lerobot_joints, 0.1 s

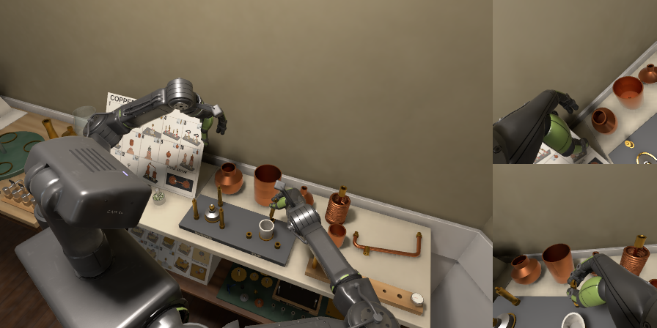R joints 83 39 -92 101 -116 32 -97, 540 0 118, -8 69 -72, 99 11 -1, 6, tips 15 37 125, 24 56 125, 6 60 126, -10 43 56, -22 42 50. L joints 88 48 -57 106 62 -103 57, 517 241 267, 0 0 -100, -98 -19 0, 58, tips 15 -10 124, 23 -83 126, 6 -83 125, -10 -40 66, -21 -39 60. Torso joints 413. Base. Camera -34 -410 909, 55 51 -67, 68 -73 1
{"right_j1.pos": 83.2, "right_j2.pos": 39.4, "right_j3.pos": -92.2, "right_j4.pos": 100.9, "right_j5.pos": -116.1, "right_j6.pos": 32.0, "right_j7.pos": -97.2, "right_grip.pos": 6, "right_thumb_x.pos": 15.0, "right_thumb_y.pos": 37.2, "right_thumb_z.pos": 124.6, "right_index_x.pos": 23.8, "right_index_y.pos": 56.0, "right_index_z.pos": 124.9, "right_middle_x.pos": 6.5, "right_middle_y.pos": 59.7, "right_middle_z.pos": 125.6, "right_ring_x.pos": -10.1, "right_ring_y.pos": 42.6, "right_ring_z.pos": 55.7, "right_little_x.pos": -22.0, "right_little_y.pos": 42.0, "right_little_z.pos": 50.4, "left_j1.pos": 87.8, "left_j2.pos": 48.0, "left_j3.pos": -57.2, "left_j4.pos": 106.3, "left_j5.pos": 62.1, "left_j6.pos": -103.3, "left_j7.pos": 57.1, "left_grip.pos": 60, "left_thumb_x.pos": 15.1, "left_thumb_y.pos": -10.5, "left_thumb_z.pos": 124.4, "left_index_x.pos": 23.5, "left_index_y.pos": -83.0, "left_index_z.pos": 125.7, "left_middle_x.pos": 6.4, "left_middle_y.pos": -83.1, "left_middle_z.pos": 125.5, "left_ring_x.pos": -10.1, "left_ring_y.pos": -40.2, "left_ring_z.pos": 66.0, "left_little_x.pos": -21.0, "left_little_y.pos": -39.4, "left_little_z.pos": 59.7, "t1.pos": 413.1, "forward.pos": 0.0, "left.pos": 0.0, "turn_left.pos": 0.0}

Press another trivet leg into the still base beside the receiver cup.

{"right_j1.pos": 83.2, "right_j2.pos": 39.4, "right_j3.pos": -92.1, "right_j4.pos": 101.8, "right_j5.pos": -118.5, "right_j6.pos": 33.0, "right_j7.pos": -96.0, "right_grip.pos": 0, "right_thumb_x.pos": 15.2, "right_thumb_y.pos": 51.3, "right_thumb_z.pos": 119.6, "right_index_x.pos": 22.7, "right_index_y.pos": 51.4, "right_index_z.pos": 123.1, "right_middle_x.pos": 5.9, "right_middle_y.pos": 48.8, "right_middle_z.pos": 120.7, "right_ring_x.pos": -10.6, "right_ring_y.pos": 42.0, "right_ring_z.pos": 56.2, "right_little_x.pos": -21.4, "right_little_y.pos": 41.1, "right_little_z.pos": 50.9, "left_j1.pos": 87.8, "left_j2.pos": 48.0, "left_j3.pos": -57.2, "left_j4.pos": 106.4, "left_j5.pos": 62.1, "left_j6.pos": -103.4, "left_j7.pos": 57.1, "left_grip.pos": 60, "left_thumb_x.pos": 15.2, "left_thumb_y.pos": -10.5, "left_thumb_z.pos": 124.4, "left_index_x.pos": 23.5, "left_index_y.pos": -83.1, "left_index_z.pos": 125.7, "left_middle_x.pos": 6.4, "left_middle_y.pos": -83.7, "left_middle_z.pos": 125.5, "left_ring_x.pos": -10.2, "left_ring_y.pos": -40.3, "left_ring_z.pos": 65.2, "left_little_x.pos": -20.7, "left_little_y.pos": -39.4, "left_little_z.pos": 59.9, "t1.pos": 413.1, "forward.pos": 0.0, "left.pos": 0.0, "turn_left.pos": 0.0}
